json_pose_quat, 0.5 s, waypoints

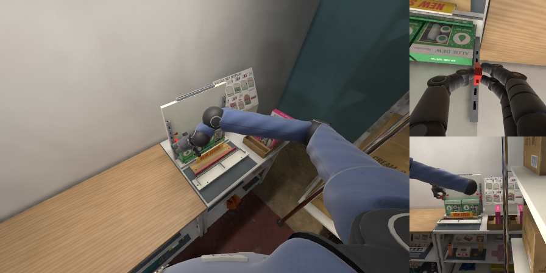R 700 -3 1111, 57 34 -75, -50 87 1, 8, tips 0 -16 176, 15 15 178, -15 14 178. Base. Camera 136 -23 1748, 68 -14 -72, -20 -98 0
{"arm": {"position": [0.700, -0.003, 1.111], "rotation": [0.343, -0.238, 0.904, 0.095], "gripper": 0.008, "thumb": [0.000, -0.016, 0.176], "index": [0.015, 0.015, 0.178], "middle": [-0.015, 0.014, 0.178]}, "base": [0.000, 0.000, 0.000]}

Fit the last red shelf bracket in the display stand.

{"arm": {"position": [0.713, 0.007, 1.094], "rotation": [0.330, -0.222, 0.913, 0.096], "gripper": 0.000, "thumb": [0.000, 0.007, 0.165], "index": [0.015, -0.003, 0.170], "middle": [-0.015, -0.005, 0.169]}}
